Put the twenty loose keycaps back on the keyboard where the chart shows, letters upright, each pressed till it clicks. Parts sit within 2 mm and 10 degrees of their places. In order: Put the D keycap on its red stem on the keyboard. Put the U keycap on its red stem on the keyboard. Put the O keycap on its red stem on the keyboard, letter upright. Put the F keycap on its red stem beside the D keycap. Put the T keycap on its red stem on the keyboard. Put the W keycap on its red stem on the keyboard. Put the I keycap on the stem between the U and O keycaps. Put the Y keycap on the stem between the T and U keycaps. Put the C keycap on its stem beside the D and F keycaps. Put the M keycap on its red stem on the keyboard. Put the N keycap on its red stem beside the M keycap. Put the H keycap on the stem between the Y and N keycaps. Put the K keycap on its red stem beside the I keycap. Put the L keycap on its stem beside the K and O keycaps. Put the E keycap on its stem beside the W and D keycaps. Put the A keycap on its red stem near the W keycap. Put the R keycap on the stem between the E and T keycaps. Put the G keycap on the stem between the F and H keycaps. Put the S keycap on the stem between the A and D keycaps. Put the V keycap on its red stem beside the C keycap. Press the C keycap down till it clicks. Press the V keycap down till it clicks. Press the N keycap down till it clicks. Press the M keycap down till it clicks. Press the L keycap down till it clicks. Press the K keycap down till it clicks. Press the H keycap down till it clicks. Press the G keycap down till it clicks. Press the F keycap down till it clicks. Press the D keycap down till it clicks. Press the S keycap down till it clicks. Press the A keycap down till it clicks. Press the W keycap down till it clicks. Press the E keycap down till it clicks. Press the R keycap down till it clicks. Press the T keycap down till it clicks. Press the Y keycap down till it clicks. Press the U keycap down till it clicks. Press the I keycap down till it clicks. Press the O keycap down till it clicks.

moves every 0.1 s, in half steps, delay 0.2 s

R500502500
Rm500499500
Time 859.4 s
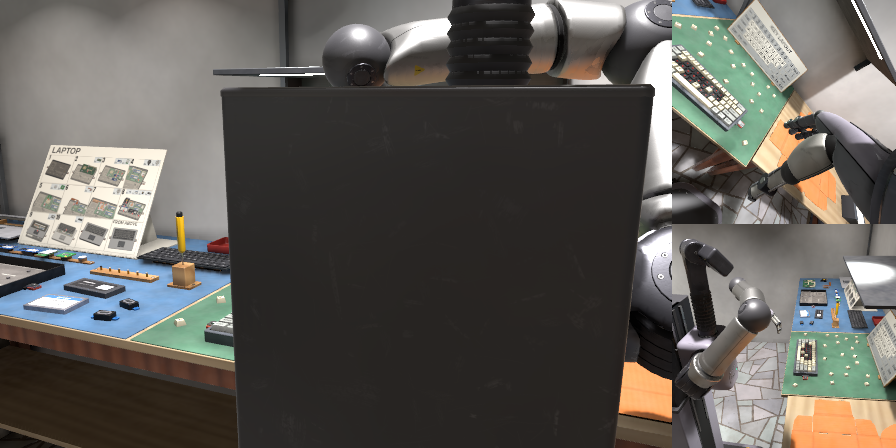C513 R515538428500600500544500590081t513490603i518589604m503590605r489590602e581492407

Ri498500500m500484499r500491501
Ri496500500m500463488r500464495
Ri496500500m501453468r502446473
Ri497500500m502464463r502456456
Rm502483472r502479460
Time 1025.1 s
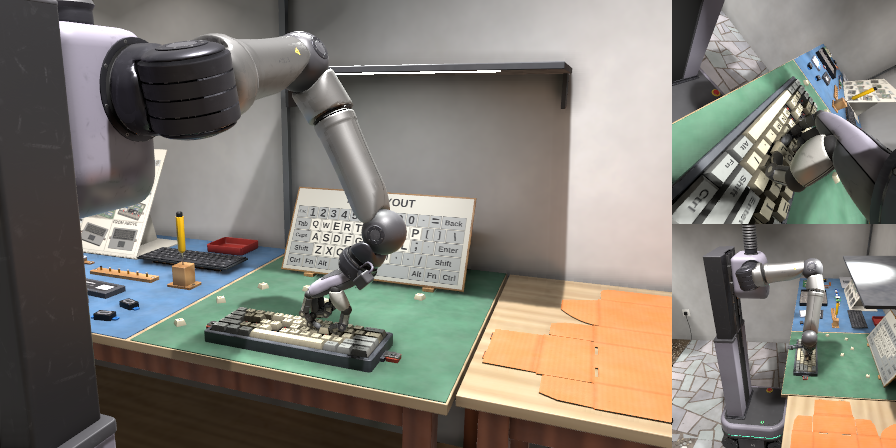C513 R496599479500600500408500538007t515524591i515551592m506537556r492535550e487492487

Rt500501500i499503500m500500503r500499503
Rm500500504r500499504
hold
hold
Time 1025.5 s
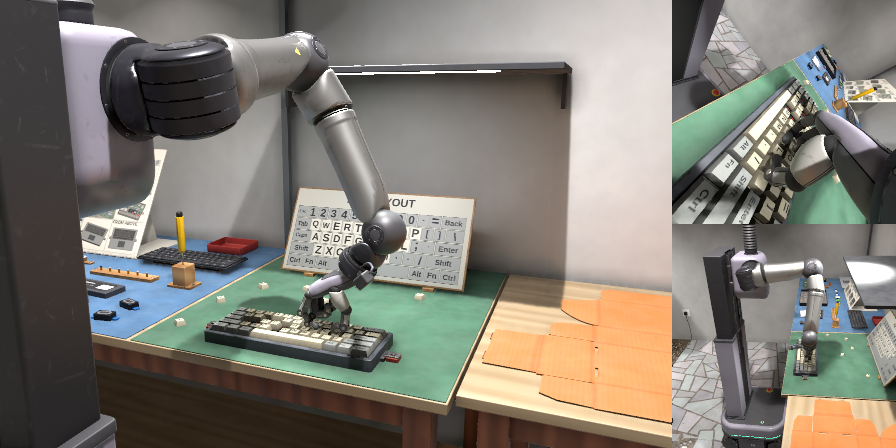C513 R496599479500600500408500538011t514522591i515555592m506537558r492534552e487492487

R498496500
R500490502500502500500t500498500i500502500
R508484512500512500500m500500501
R520484526500524500500m500500502r500500501
R538488549500544500500
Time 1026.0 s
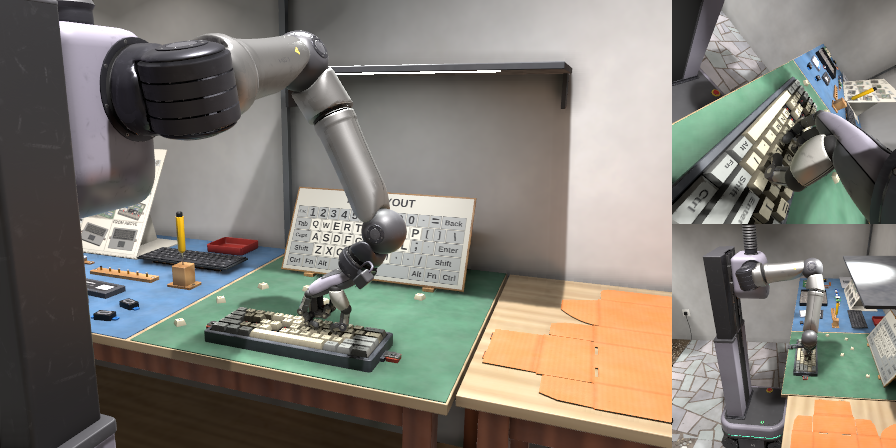C513 R496599479500600500408500539010t514523591i514556592m506537560r492534554e487491487

R557492570500564500500
R572496591500580498500
R582498603500592498500
R585504608502598500500
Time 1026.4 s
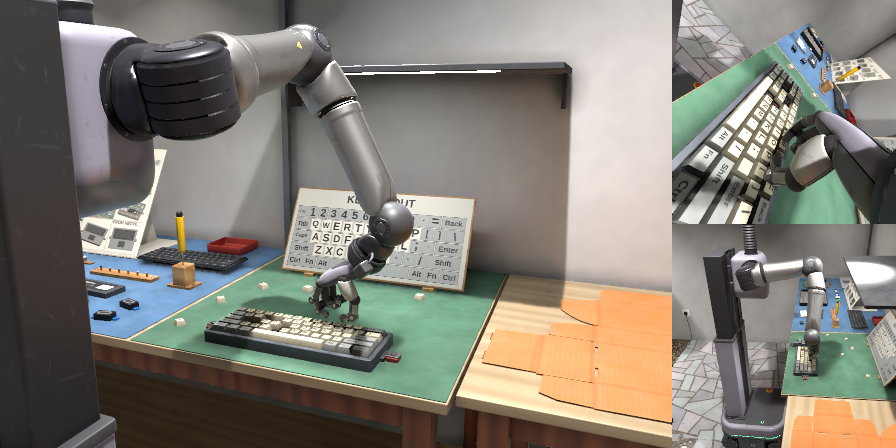C513 R502596486500600500418500557013t514522591i514557592m506537562r492534555e489489485

R587510610502600500500
R589516612502600500500
R589518612500600498500
R589514612500602498500
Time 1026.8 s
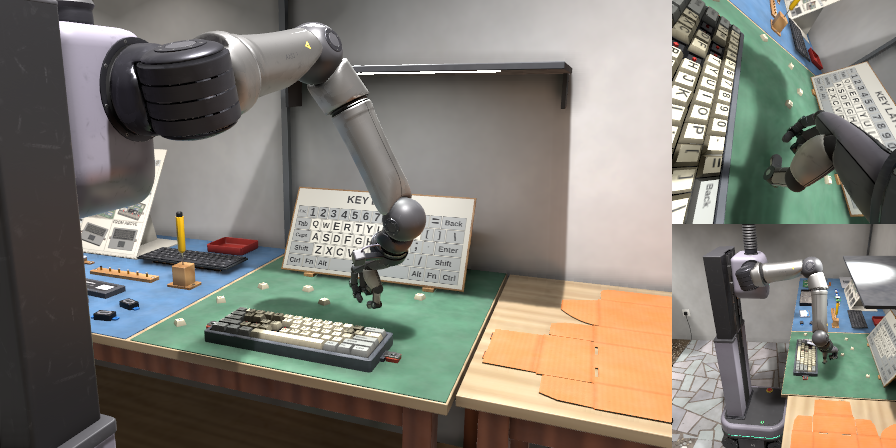C513 R516597503500600500459500591013t514522591i514557592m506537562r492534555e493489483

R587510610500602498500
R582504605502596498500
R573502595502586498500
R558502577502568498500
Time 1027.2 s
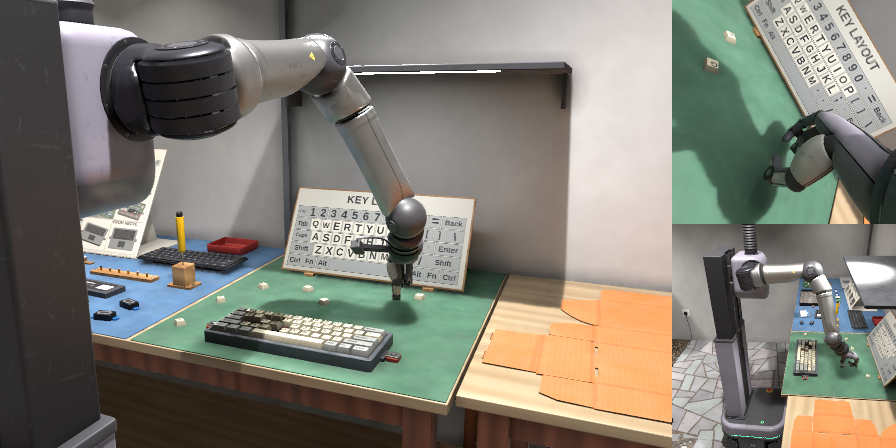C513 R533599524500600499522501598013t514522591i514557592m506537562r492534555e494495484

R543504556500552498500
R527506533500532498500
R513506516
hold
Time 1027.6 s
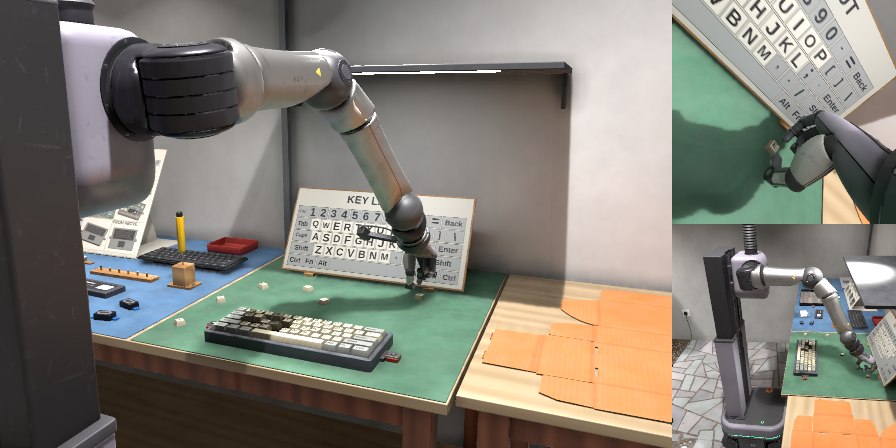C513 R541600535499600500554501584013t514522591i514557592m506537562r492534555e497499482

R500504502
hold
hold
hold
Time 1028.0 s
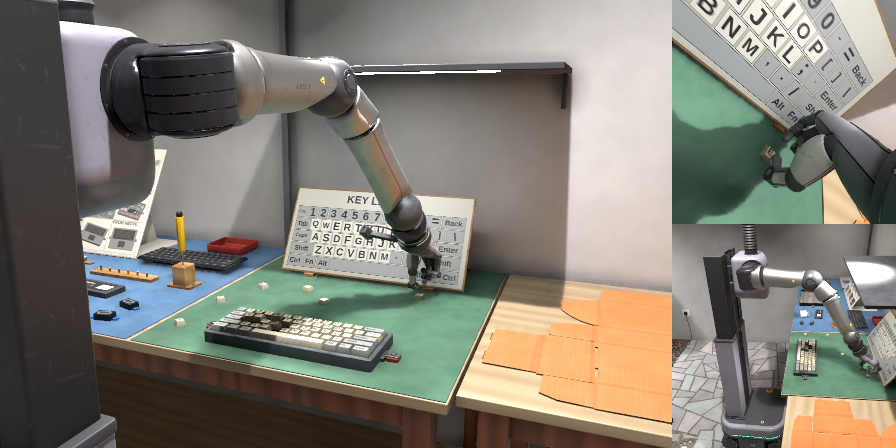C513 R543600538500600500560500580013t514522591i514557592m506537562r492534555e498501482

R498510500500498500500
R498520498
R498528498500498500500
R498530500
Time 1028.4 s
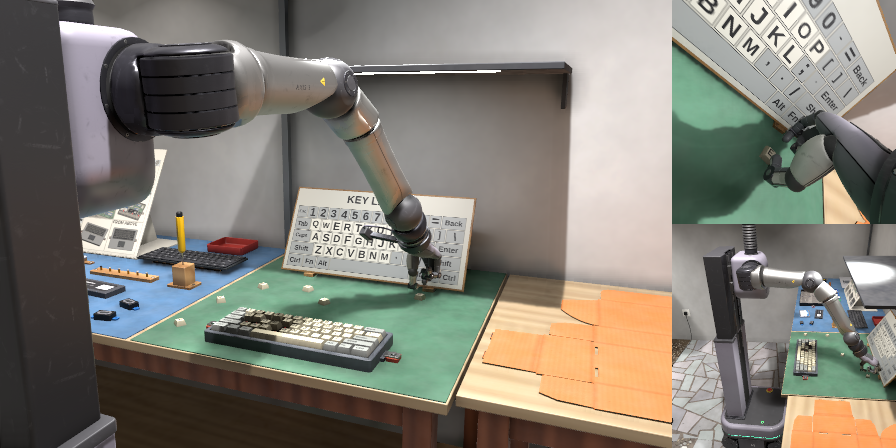C513 R544601538500600500560500580013t514522591i514557592m506537562r492534555e498502482

R498526502
R498522500t500504500i500495500
Rt500505500
Ri501495500
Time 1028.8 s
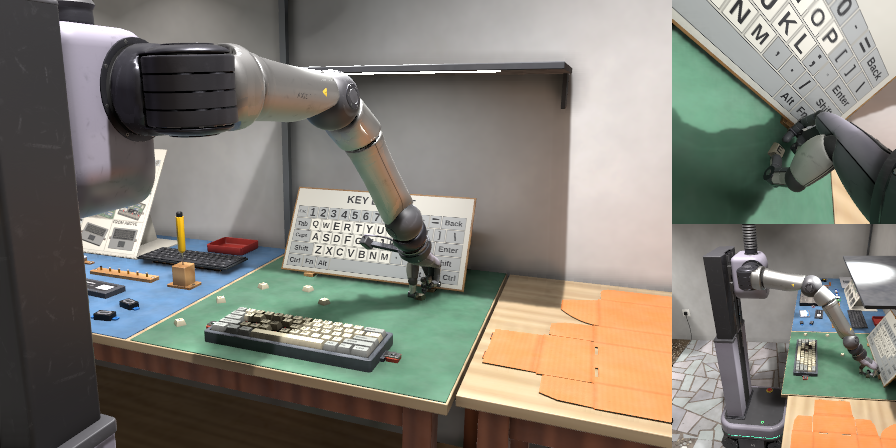C513 R544606538500600500559500580013t514522591i514557592m506537562r492534555e499506481

R498502500i501494500
Rt500502500
Rt500499499i500498499
Rt500501498i500498498m500500498r500500498
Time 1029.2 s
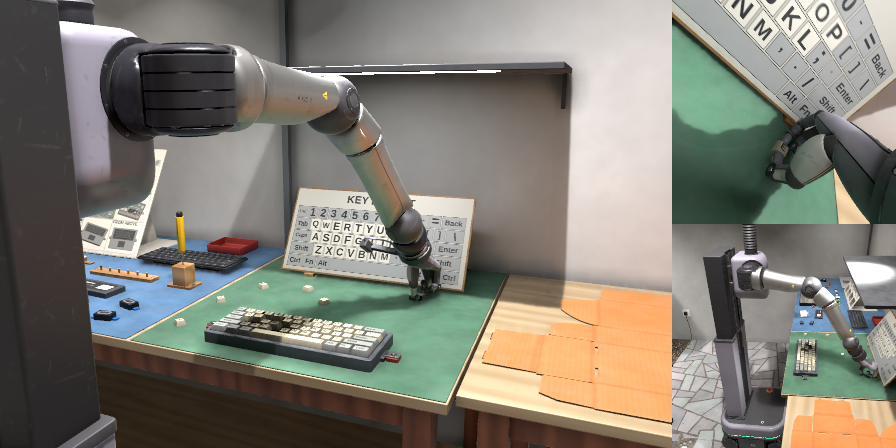C513 R544607538500600500559500580006t514525591i515551593m506537562r492534555e499508481

Rm500500497
Rt501504498i501496498r500500497
Rt501504499m500500497
Rr500500498
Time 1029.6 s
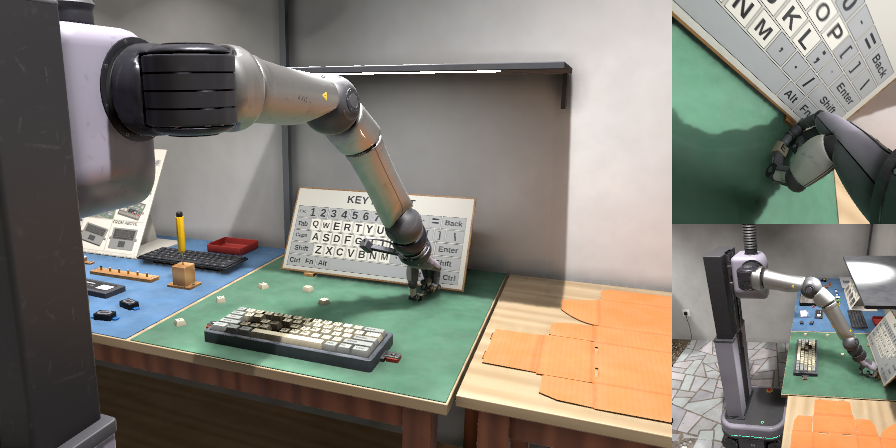C513 R543607538500600500559500580006t514525590i515551592m506537559r492534553e499508481

Rt500503499m500500497r500500498
hold
R498498500
R498492500r499501499
R490482496500498500500
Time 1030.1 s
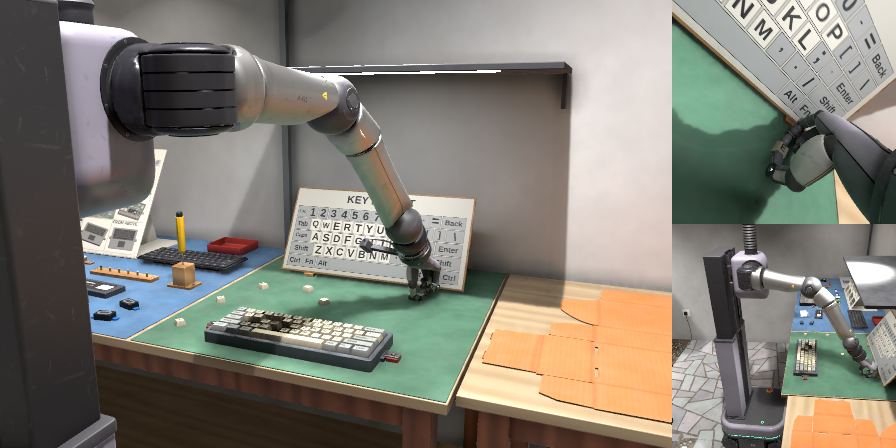C513 R543607538500600500559500580006t515525590i515551592m506537556r492534550e499508481

R478468488
R454464474500496500500
R434466461500494500500
R413474449500492498500
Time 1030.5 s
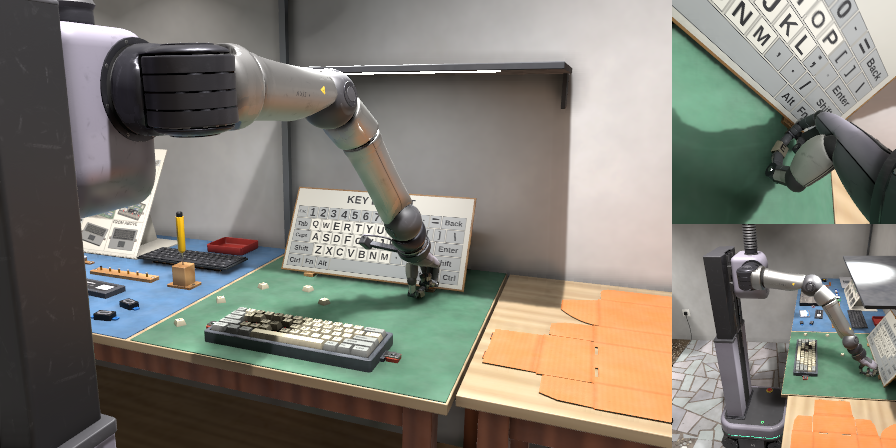C513 R542604537500600500559500581006t515525591i515551592m506537556r491535550e497505482

R401484439500490498500
R390490431500490498500e401462524
R384492428500490498500e423454511
R382490428500490500500e441446502
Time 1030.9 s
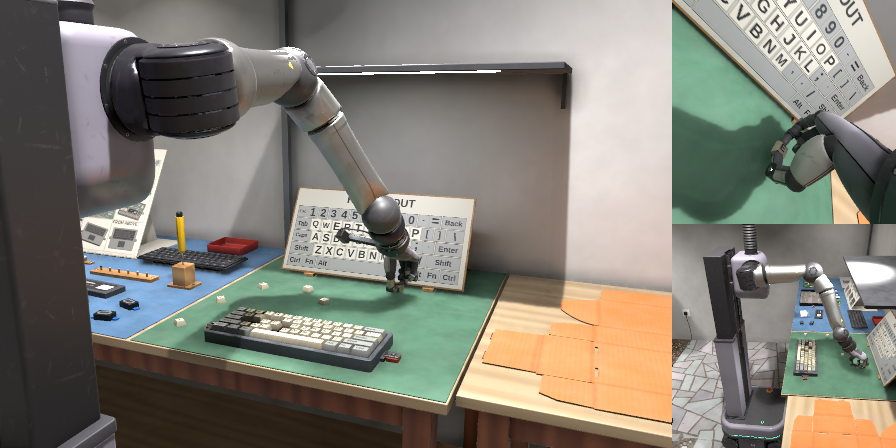C513 R529600530500600500555500583006t515525591i515551592m506537556r491535550e480497490

R380488427498488500500e454444496
R380486427498488500500e465446492
R378488429498488500500e475448490
R378492429498488502500e486456489
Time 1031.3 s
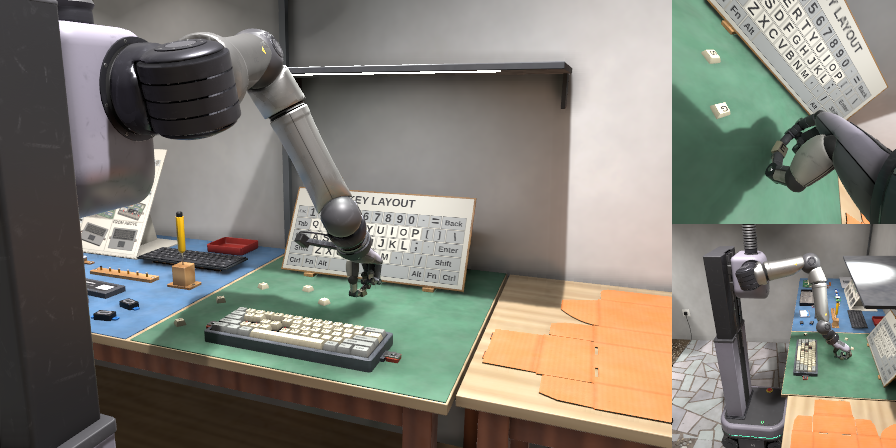C513 R508598517500600501549499587006t515525591i515551592m506537556r491535550e466487491

R378496429500488502500e495466491
R384500430500488502500e501478494
R391500435500490500500e509488495
R408504446500490500500e514498498
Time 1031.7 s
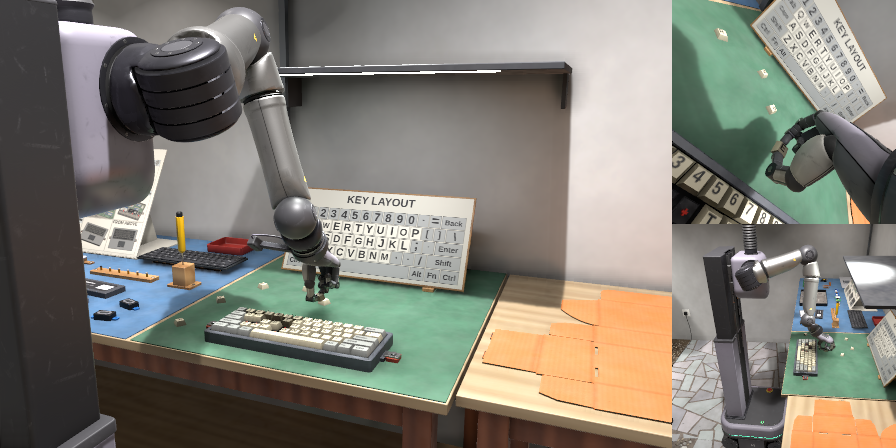C513 R488596505500600500543499590006t515525591i515551592m506537556r491535550e464481489

R428508458e520506501
R452512472e524512502
R474512486500498502500e528512501
R489512494e524508500
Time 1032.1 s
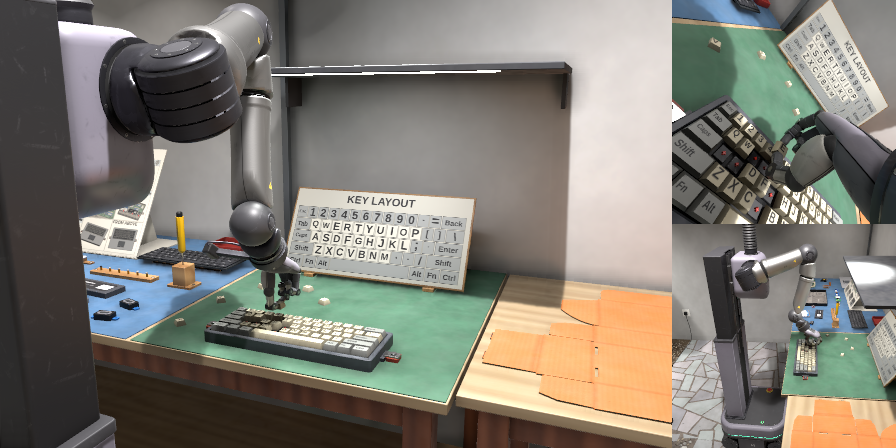C513 R474596497501600501539499592006t515525591i515551592m506537556r491535550e466482489

Re518502499
hold
hold
hold
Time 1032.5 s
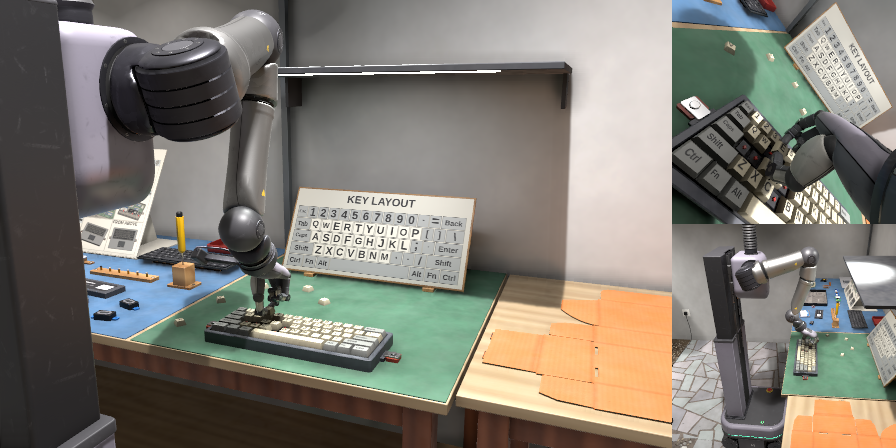C513 R471598495500600500538500592006t515525591i515551592m506537556r491535550e469484490

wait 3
R500502500
hold
hold
R500506498500504500500e508502499
R499510496500508500500e512506500
R498510498500508500500e518508499
